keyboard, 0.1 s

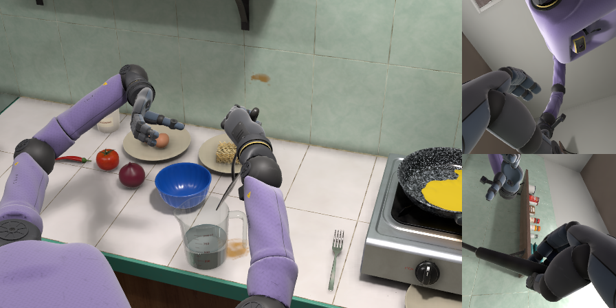R 18 742 1168, 38 27 88, -74 -49 47, 6, tips 15 27 105, 26 49 106, 7 49 106. L -163 815 1249, 81 23 -55, 49 27 83, 83, tips 16 11 104, 26 -92 107, 7 -92 107. Camera 1181, -2 57 82, 100 3 0

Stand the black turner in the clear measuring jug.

R> a4 f1 w1 k1 e1 j1 x6
